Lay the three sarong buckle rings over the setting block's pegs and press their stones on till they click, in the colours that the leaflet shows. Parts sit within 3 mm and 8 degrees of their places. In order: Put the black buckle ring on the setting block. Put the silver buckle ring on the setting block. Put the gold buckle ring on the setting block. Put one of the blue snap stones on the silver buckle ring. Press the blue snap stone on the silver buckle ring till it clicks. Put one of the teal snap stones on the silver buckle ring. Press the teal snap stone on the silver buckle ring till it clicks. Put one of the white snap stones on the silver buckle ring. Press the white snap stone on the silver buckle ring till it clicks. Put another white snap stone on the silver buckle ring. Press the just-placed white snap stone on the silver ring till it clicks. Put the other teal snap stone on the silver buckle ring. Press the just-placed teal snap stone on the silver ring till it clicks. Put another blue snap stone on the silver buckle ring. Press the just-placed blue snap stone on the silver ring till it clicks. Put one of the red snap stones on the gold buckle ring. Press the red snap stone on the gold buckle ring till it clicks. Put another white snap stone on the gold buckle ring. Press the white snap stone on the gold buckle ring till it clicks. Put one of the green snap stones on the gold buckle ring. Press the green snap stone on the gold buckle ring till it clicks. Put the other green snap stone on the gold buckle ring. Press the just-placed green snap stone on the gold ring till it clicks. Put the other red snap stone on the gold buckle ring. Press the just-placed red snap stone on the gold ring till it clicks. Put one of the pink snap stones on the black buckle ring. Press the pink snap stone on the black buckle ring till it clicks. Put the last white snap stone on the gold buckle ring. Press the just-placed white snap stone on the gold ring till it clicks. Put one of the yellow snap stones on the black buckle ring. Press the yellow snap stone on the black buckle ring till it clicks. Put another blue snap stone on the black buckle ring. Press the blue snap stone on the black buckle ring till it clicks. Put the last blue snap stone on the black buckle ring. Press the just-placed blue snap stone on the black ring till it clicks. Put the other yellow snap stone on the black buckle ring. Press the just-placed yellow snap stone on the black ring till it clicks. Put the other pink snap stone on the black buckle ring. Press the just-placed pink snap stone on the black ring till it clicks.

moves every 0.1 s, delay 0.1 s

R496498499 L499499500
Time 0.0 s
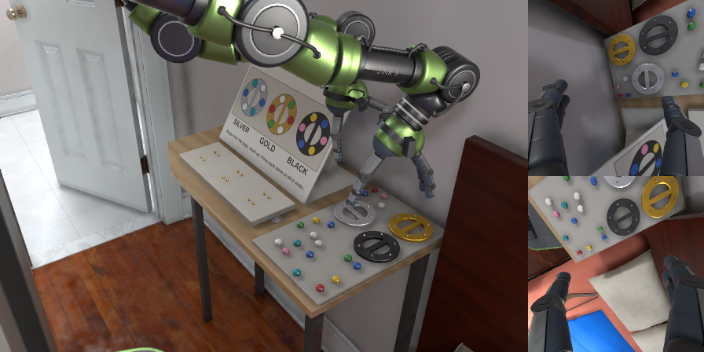C533 R557635446500600500597500523126t500425646i512574647m488574647e498548422 L555634498548588499414546477126t500575645i512426647m488426647e457576501

hold
hold
hold
L498499500
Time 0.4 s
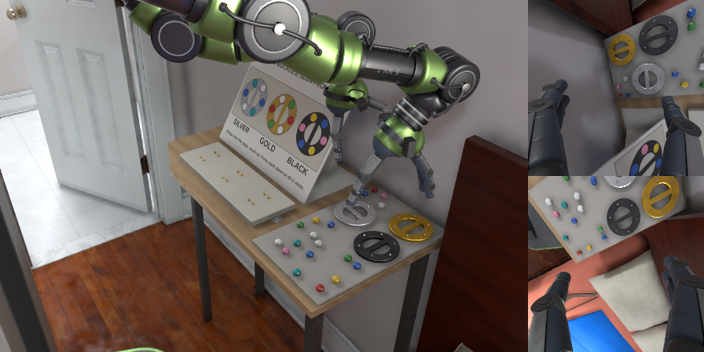C533 R557635446500600500597500523126t500425646i512574647m488574647e498547422 L556634498548588499414546477126t500575645i512426647m488426647e457576501

hold
hold
hold
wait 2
B495498500
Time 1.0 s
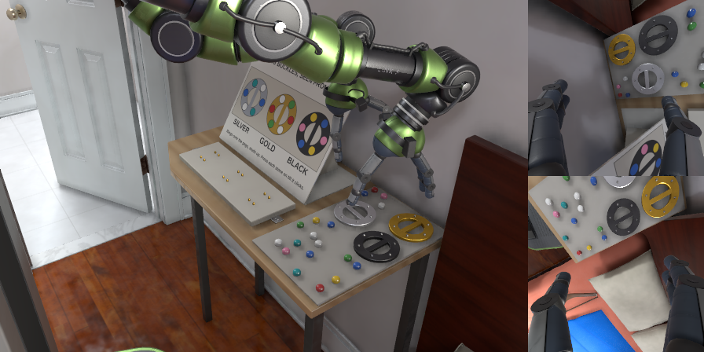C533 R557635446500600500597500523126t500425646i512574647m488574647e499547422 L555634498548588499414546477126t500575645i512426647m488426647e457576501

B484494500
B468488500
B456483500
B449480500
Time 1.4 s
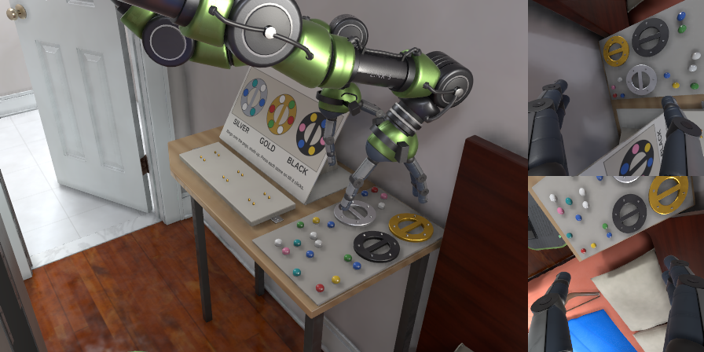C533 R550636441499600499597501523126t500425646i512574647m488574647e489547416 L547635492547588499414546477126t500575645i512426647m488426647e446577495

B451481500
B459484500
B474490500
B489496500
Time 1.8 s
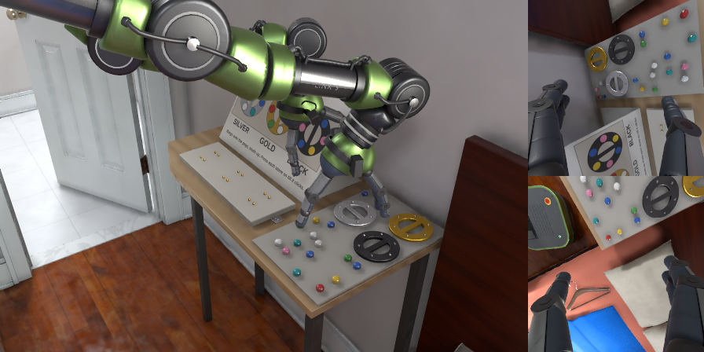C533 R531634428500600501597499523126t500425646i512574647m488574647e474547405 L529633479548588500415547477126t500575645i512426647m488426647e432576485

hold
hold
hold
hold
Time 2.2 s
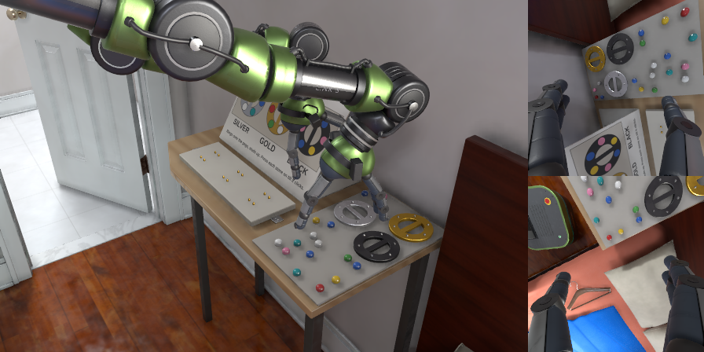C533 R534636430499600500597501523126t500425646i512574647m488574647e474547406 L532635482547588499414546477126t500575645i512426647m488426647e432576485

hold
hold
hold
hold
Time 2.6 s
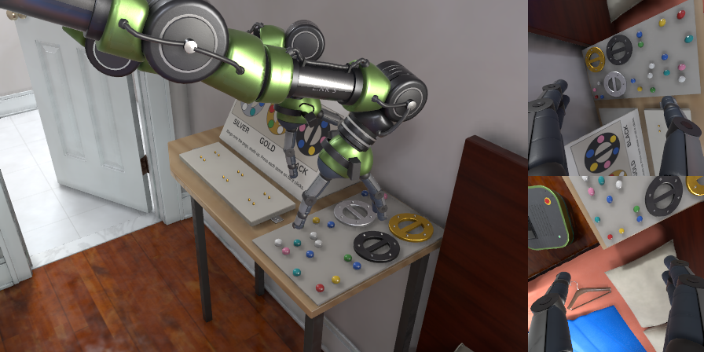C533 R532635429500600500597500523126t500425646i512574647m488574647e473547405 L530634480548588499414547477126t500575645i512426647m488426647e432576484

hold
hold
hold
hold
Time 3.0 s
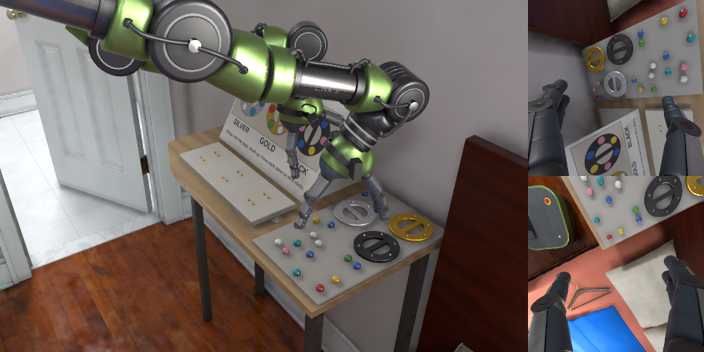C533 R533635429500600500597500523126t500425646i512574647m488574647e474547405 L531635481548588499414546477126t500575645i512426647m488426647e432576485

R496499495500503499500t500506500i500494500m500494500 L498497510500498499500
R498502491500505499500t500512500i500488500m500488500 L500496524500496499500
R501507485500510498500t500509500i500494500m500494500 L500494543500492498500
R502510481500513497500t500508502i500494501m500494501 L500492556500490497500
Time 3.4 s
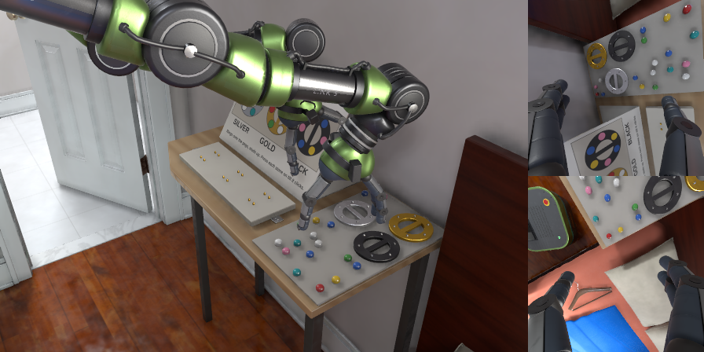C533 R533636427501600500598499518112t500435646i512564647m488564647e473548404 L531633487549587501416547474126t500575645i512426647m488426647e431576487

R502511478499515496500t500501500i500498500m500498500 L497491565500488496500
R501511477499515496500t500508501i500494501m500494501 L495490568501488496500
R500510476499516497500t500520501i500485502m500485502 L492490569501488496500
R499510476500516497500t500499499i500500499m500500499 L490490568501488497500
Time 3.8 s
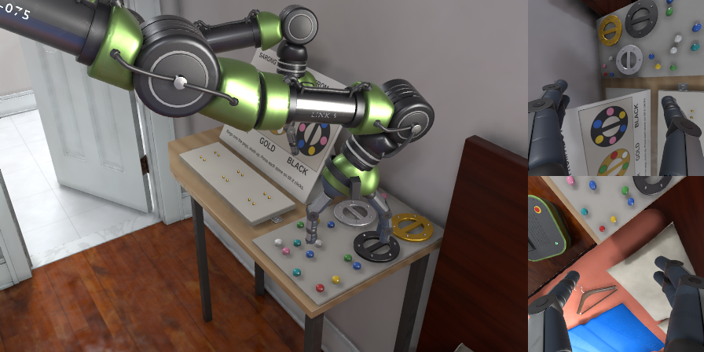C533 R535640420504600498600496501097t500444647i512558648m488558648e470557398 L530631509552585508422551463126t500575645i512426647m488426647e429578495

R498510476500516497500t500503500i500496500m500496500 L487490568501487497500
R498510476500516497500t500489498i500507498m500507498 L485490567501487497500
R497509476500516498500 L482490566502487496500
R496508476500516498500 L479490566502488496500
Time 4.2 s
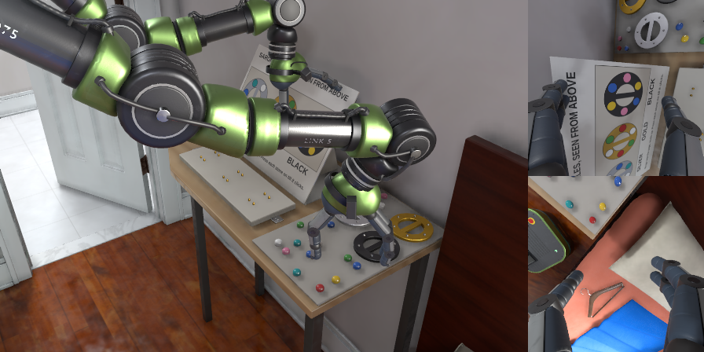C533 R535644411507600497598493480104t500439646i512560647m488560647e466564392 L525627534553583517431554452126t500575645i512426647m488426647e426578503

R495508476500515498500 L477490565502488497500
R494507477500515498500 L475489565502488497500
R494507477500515499500 L473489563502487497500
R493507477500516499500 L470489562502487497500
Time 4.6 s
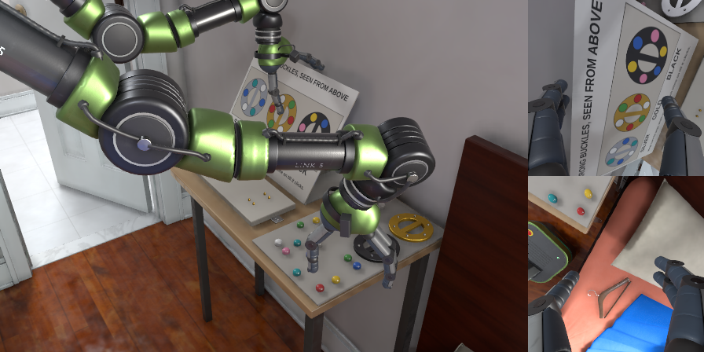C533 R534647405508600496594491466106t500438646i512561647m488561647e462570387 L518624553553581525439557445126t500575645i512426647m488426647e422579510

R492507478500516499500 L468490560502488497500
R490506478500516499500 L466489560502488497500
R489506478501515499500 L463490558502488497500
R489505478501515500500 L461489557503487497500
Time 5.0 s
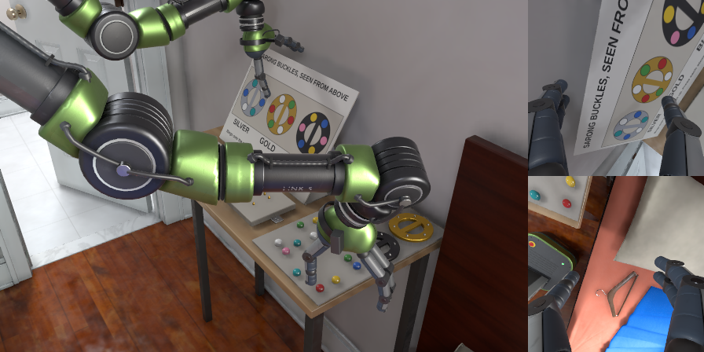C533 R531649397508600495586491449106t500438646i512561647m488561647e457576383 L508621573552579533449560438126t500575645i512426647m488426647e417580517

R488505479501515500500 L459489555503487497500
R487504480501515500500 L458489554503488497500
R486503480501515500500 L456489553503488497500
R485503480501515500500 L454489551503488498500
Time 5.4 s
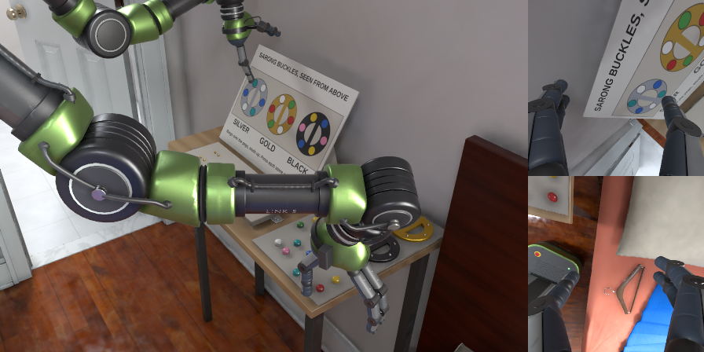C533 R528651391507600495576491435106t500438646i512561647m488561647e451581379 L494618592549576543460563434126t500575645i512426647m488426647e410581522

R485502481501515501500 L452489549503487498500
R484502482501515501500 L450489547503487498500
R484501483501515501500 L448489545503488498500
R482502483501514501500 L447489543503488498500
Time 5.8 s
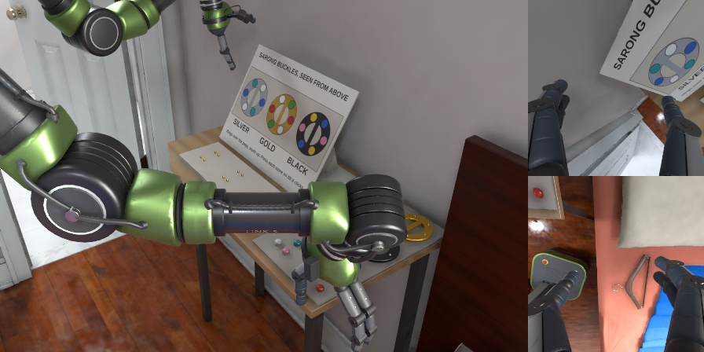C533 R523652385505600495564493423106t500438646i512561647m488561647e445585376 L478615608545573552471566431126t500575645i512426647m488426647e404582527

R482500483502514501500 L445488541503488498500
R481500484502514501500 L444488539503487498500
R480499485502515501500 L442488537503487498500
R480499486502515501500 L441489535503487498500
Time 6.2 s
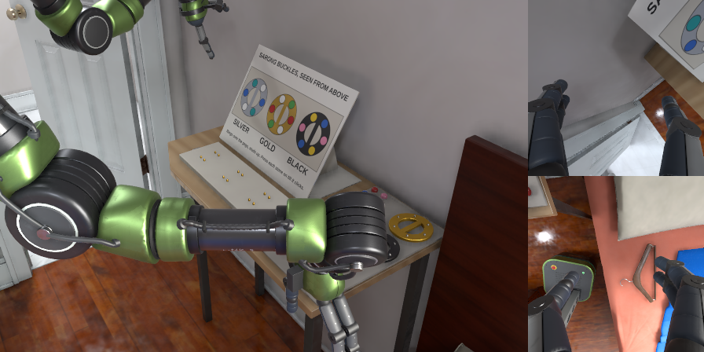C533 R517652380503600496550495414106t500438646i512561647m488561647e438589373 L460611622539570560483569430126t500575645i512426647m488426647e397583530

R479498486502514501500 L440489533503488498500
R479498487502514502500 L440489530504488499500
R480497489502513502500 L443489526504489499500
R483497491502511502500 L450490521503490499500
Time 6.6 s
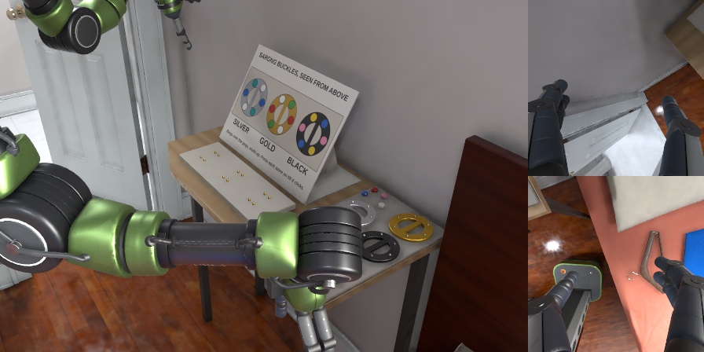C533 R510651376501600498536498407106t500438646i512561647m488561647e430593372 L440608632531567567493572431126t500575645i512426647m488426647e390584532

R486498493502508501500 L461492515502492499500
R490499494502506501500 L472494510502494500500
R494499497 L483497505
R497499498 L492498502
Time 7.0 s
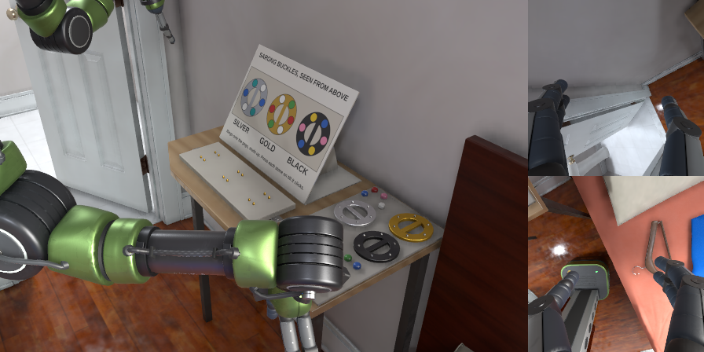C533 R507651374500600500528500404106t500438646i512561647m488561647e426594371 L429606637527566570499573432126t500575645i512426647m488426647e387585533

hold
hold
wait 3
R498499498 L498498498
L498497498
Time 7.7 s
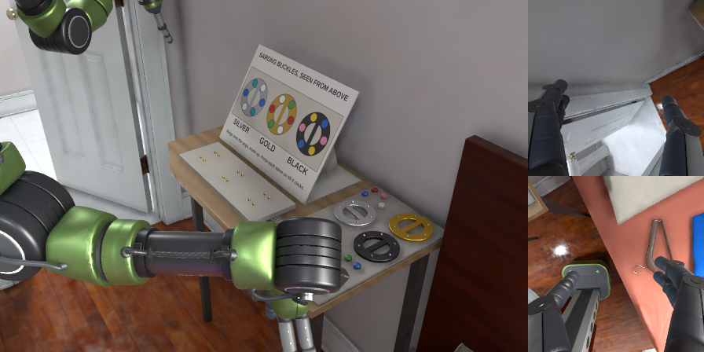C533 R506650374499600500528500404106t500438646i512561647m488561647e426594371 L429606637526566571499573432126t500575645i512426647m488426647e386585533

hold
L499498498
hold
hold
B502501501
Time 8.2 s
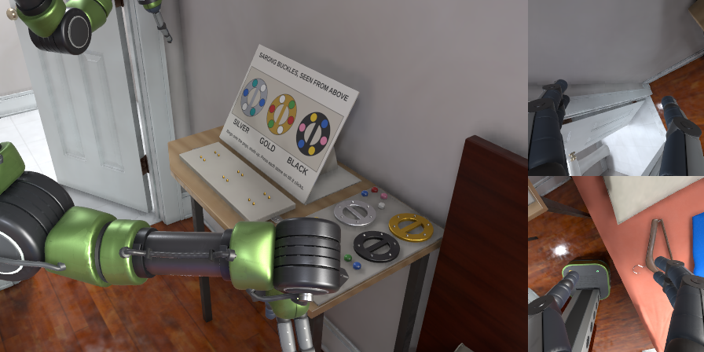C533 R506650374499600500528500404106t500438646i512561647m488561647e426594371 L429605637526566571499573432126t500575645i512426647m488426647e386585533

B509505505
B518511510
B528517515
B537522519
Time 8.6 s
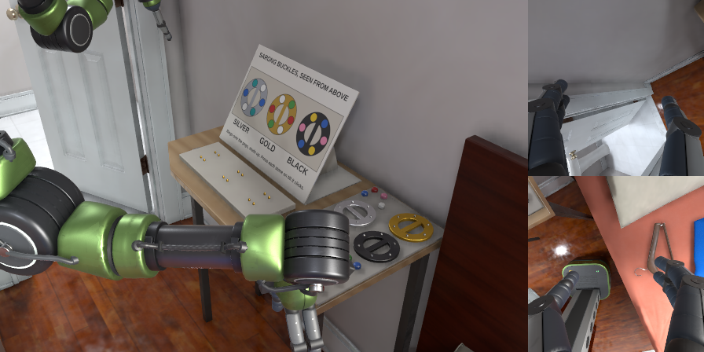C533 R512650382500600501530501405106t500438646i512561647m488561647e433594378 L428604642525565572501574432126t500575645i512426647m488426647e389585539

L502503504499500500500 B545526524
B550530527
B554533529
B556534530
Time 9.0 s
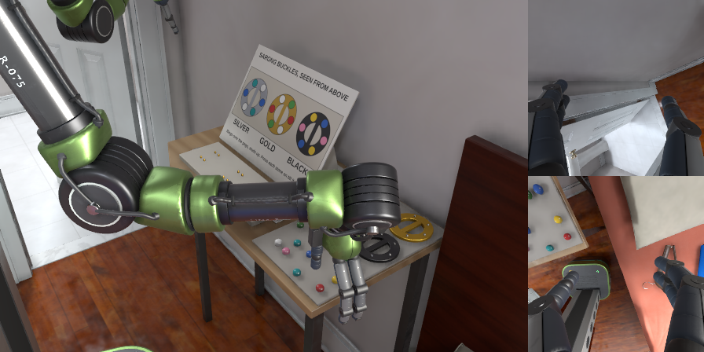C533 R532651410499600500537500407106t500438646i512561647m488561647e453594399 L430605664519566573506573432126t500575645i512426647m488426647e397585557

B557534531
B555533531
B552532529
B547529526
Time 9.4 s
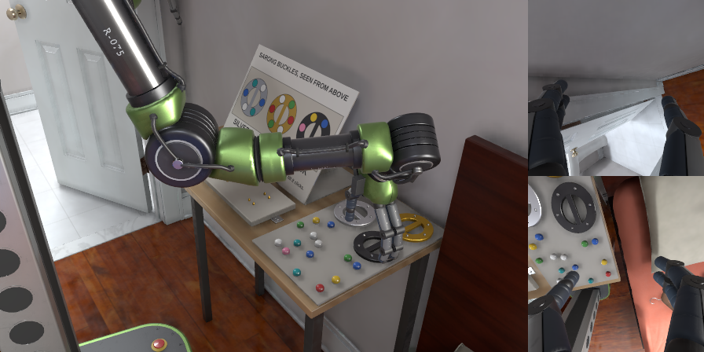C533 R551650444499600500545500411106t500438646i512561647m488561647e473594426 L427606688513566574512573433126t500575645i512426647m488426647e404585578

B541524522
B533519518
B524514513
B515509508
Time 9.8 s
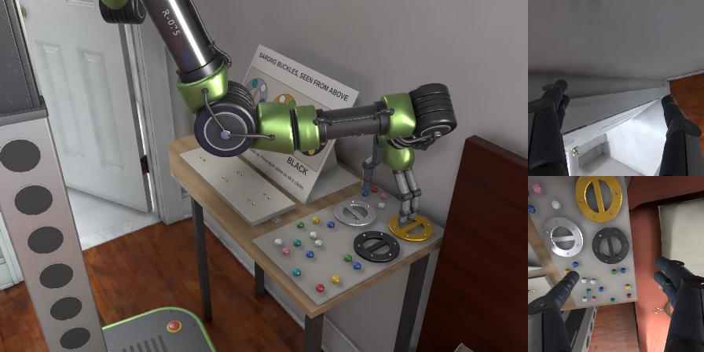C533 R562650466499600500550500413106t500438646i512561647m488561647e484595443 L425606703509566574515573433126t500575645i512426647m488426647e408585591

hold
hold
hold
R500500499
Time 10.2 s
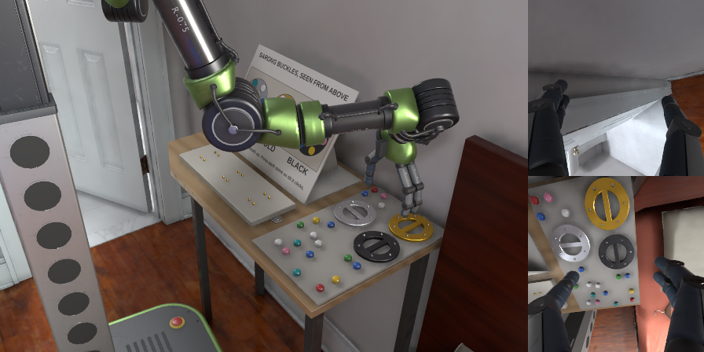C533 R562650467499600500550500414106t500438646i512561647m488561647e485595445 L424605703509566575516573434126t500575645i512426647m488426647e408585593

hold
hold
hold
hold
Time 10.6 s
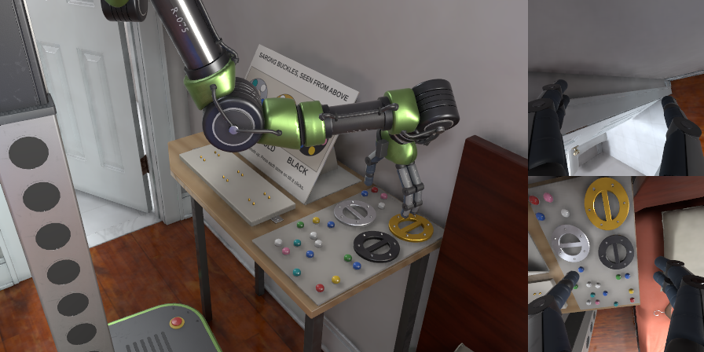C533 R563651468499600500550500414106t500438646i512561647m488561647e486594445 L425606704508566575516573433126t500575645i512426647m488426647e408585593

hold
hold
hold
hold
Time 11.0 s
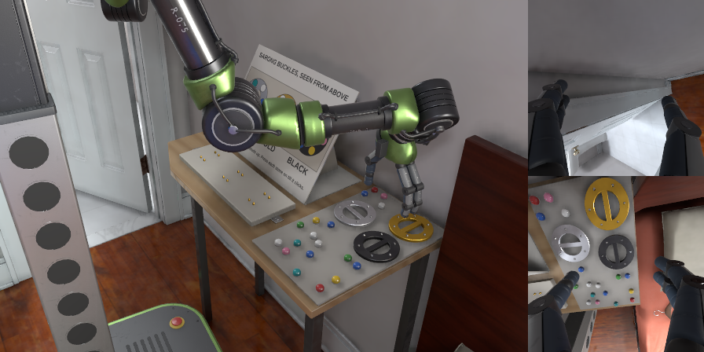C533 R563650467499600500550500414106t500438646i512561647m488561647e486594445 L424605704508566575516573434126t500575645i512426647m488426647e408585593

hold
R499501499 L499500499
R499506499e501507500 L499506499e500507500
R499515499e501516500 L499514498e500516500
